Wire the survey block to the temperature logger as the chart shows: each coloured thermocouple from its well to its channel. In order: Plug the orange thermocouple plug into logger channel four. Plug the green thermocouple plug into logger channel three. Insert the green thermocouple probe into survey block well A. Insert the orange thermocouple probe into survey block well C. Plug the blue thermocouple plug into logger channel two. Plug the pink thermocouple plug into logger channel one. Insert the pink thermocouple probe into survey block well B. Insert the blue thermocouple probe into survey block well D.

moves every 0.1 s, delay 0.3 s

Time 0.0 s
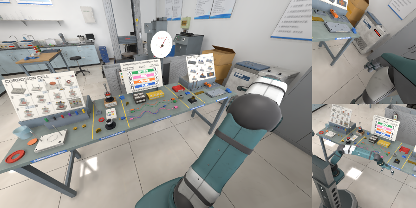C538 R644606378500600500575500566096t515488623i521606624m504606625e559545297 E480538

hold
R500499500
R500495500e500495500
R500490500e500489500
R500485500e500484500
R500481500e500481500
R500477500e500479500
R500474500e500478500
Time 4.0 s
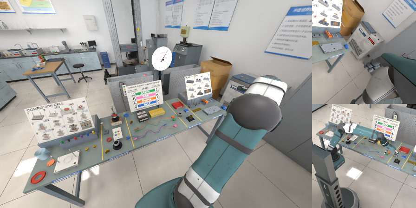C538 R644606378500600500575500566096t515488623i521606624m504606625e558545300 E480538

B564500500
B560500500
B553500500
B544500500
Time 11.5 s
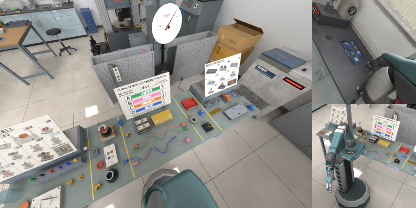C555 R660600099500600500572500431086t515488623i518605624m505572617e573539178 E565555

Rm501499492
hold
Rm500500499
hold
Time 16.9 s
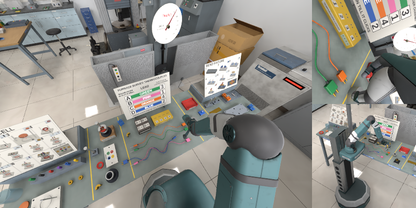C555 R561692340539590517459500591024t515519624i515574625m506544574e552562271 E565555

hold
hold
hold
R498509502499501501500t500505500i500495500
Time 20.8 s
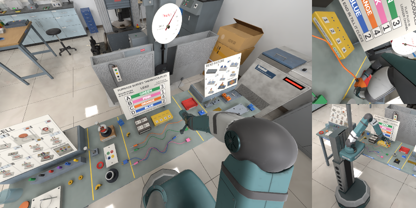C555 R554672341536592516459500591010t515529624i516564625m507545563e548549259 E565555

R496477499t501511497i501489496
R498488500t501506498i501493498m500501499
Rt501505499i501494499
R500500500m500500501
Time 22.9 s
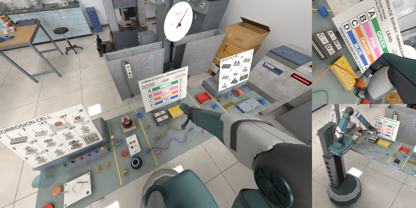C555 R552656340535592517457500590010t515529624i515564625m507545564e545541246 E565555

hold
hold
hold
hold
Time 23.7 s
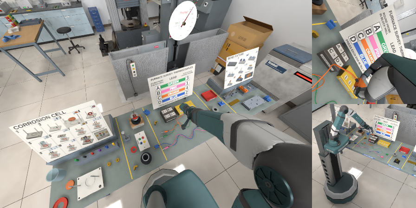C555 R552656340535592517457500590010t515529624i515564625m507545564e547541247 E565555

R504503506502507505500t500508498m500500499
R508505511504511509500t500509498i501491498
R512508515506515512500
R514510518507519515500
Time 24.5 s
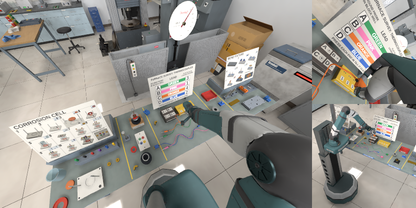C555 R557661347519596518485484598010t515529624i515564625m507545563e550547255 E565555

R520514523512521522500t502518495i503484495
R520515523512520523500t502520494i503482494
R520515522513520523500
R520516522514519524500t502519494
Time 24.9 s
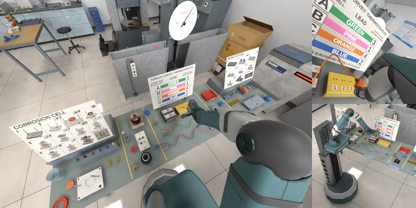C555 R564666358496595531525471592009t514530624i515563625m507545563e555555264 E565555

R520516523514518524500i503481493
R520517523514517524500
R520517523515516525500
R520517523516515525500
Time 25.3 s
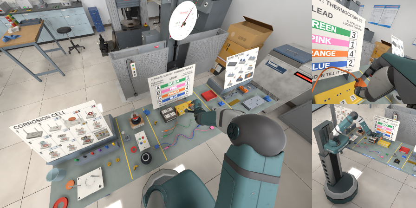C555 R571673369477582552561470574009t514530624i515563625m507545563e560567273 E565555

R519518523516513525500
R516521522514511523500
R512525521511508519500
R507525517507505512500
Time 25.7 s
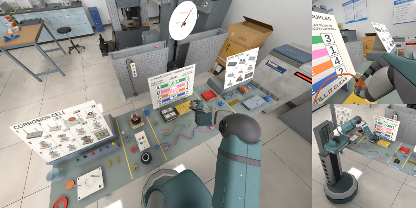C555 R578679380464557574584484552009t514530624i515563625m507545563e564583281 E565555

R503521511504502505500
R500514505501500501500
Rt502516495i503484495
R501501500t502510497i502490497
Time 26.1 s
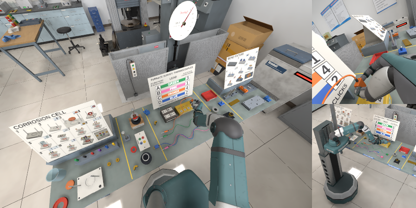C555 R582688388461536584591499542009t514530624i515563625m507545563e565599286 E565555

Rt501508498i501492498
hold
R500501500t502510497i501490497
R501504500
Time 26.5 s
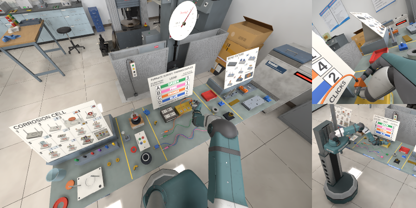C555 R582691389461536585591499542009t515530624i516563625m507545563e566601286 E565555

R501507499
R501508499
R501506500
hold
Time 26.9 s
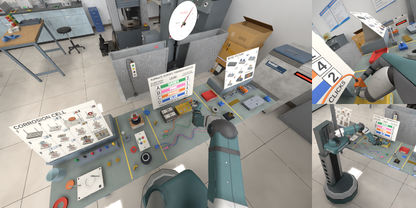C555 R582692390461536585591499542010t515529624i515563625m507545563e566602287 E565555

hold
hold
R500505499t500513496i502487496
R500509499t500514496
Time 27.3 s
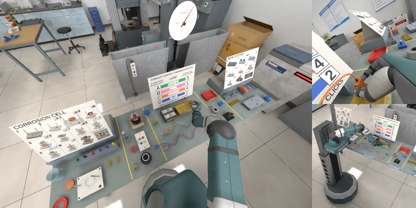C555 R582694390461536585591499542010t516529624i515563625m507545563e566604287 E565555

R500511500500500500500t500515496i502485495
R499511500t501518495i503482494
R499512499t500522493i503479492
R499513500t500524492i504476491
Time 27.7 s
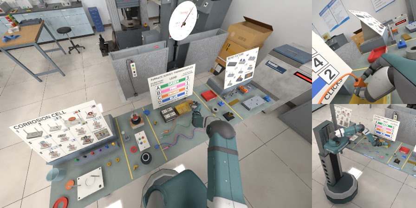C555 R582696390461536585591498542009t516530624i515563625m507545563e566606287 E565555

R499510500t500527490i505474489
Rt500530488i505471487
R500509500
hold
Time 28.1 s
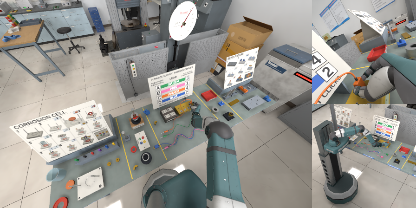C555 R582698390461535585591498542008t518530624i516563625m507545563e566608288 E565555

R500507500
R500502500
R500497500
R500497500
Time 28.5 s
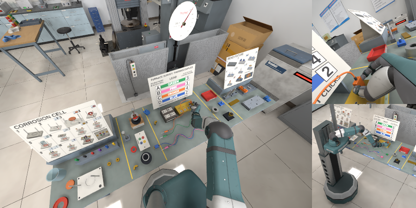C555 R582698390461535585591498542008t519530624i518563625m507545563e566608288 E565555

hold
R500498500
hold
Rt500523492i502478491
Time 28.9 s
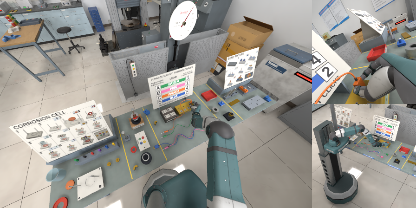C555 R582697389461536585591499542008t517530624i517563625m507545563e566606287 E565555

Rt500508498i500492498
R500500499t500499500i500501500
Rt501497500i501503500
Rt500497500i501503500
Rt500498500i501502500
R501499499t500498500m500500501
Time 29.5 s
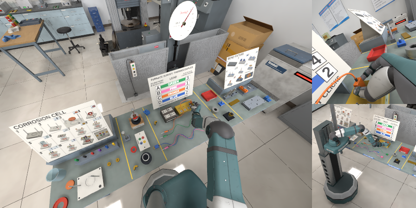C555 R582697389461536585591499542012t517528624i516565625m507545563e566607287 E565555

R503496493500501500500t499498500i499500500m500499505
R506492486t499499500i498501500m500499506
R508487481500502500500m500500506
R509483478500502500500m500500506
R510479475500503500500m500500502
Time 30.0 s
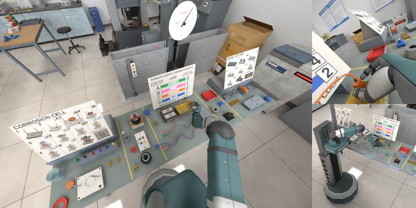C555 R583696387462536585591499541015t516525624i517567625m507544566e567603286 E565555

R512476474500503500500m500500502
R511475476500503500500m500500502
R509477478500503500500
R507481483m499500502
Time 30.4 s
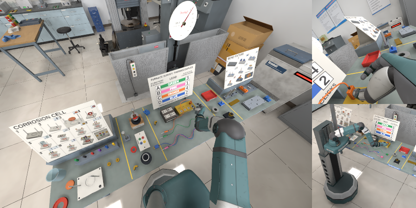C555 R588688377465536586593498538016t516525624i515568625m507544571e570591283 E565555

R505487488500502500500
R502494494m500500501
hold
hold
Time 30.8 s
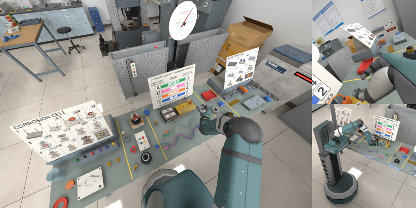C555 R592679369468536588594498534016t516525624i515568625m506543574e571582279 E565555

B501500500
B510500500
B524500500
B537500500
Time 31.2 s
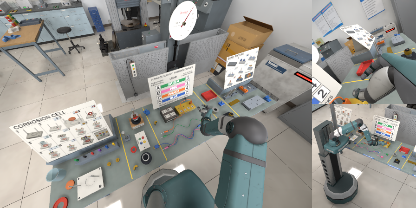C555 R592678368469536588594498534016t516525624i515568625m506543574e571581279 E565555

B541500500
R500500500 B535500500
R498499499500500500500 B520500500
hold
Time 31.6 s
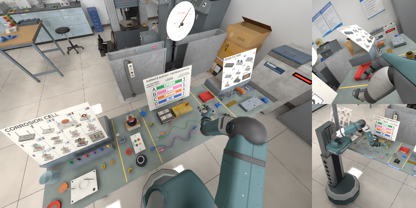C555 R592678367469536588594499534016t516525624i515568625m506543574e570581278 E565555

hold
hold
hold
hold
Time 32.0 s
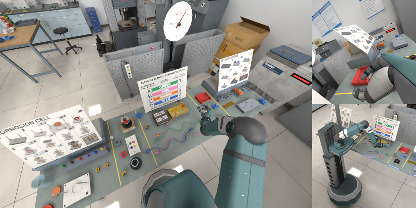C555 R592678368469536588594499534016t516525624i515568625m506543574e571581279 E565555

hold
hold
hold
R501500498497499495500t500494500i500506500
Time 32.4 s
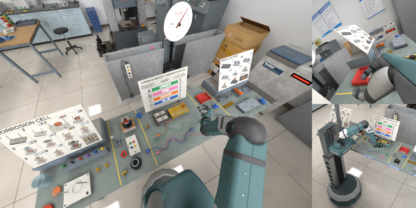C555 R592678368469536588594499534016t516525624i515568625m506543574e571581279 E565555

R501500497494497489500
R502501495491495484500
R502501494488493479500
R502502493486491475500
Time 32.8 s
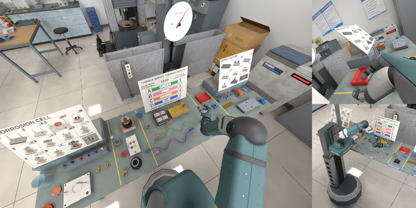C555 R593679367470542585593493536022t515521624i516572625m506543574e571580278 E565555

R503502492485489473500
R503503492484488472500
R502503493484487472500
R501504493484486473500
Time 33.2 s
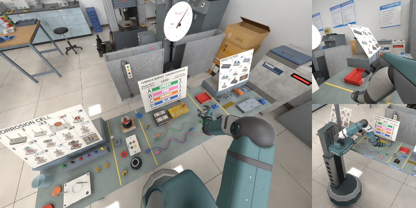C555 R594680363480567571581470551024t516519624i515574625m506543574e571576276 E565555

R501504492484486473500
R501504492484485473500
R501505492484484474500
R501505492484483474500
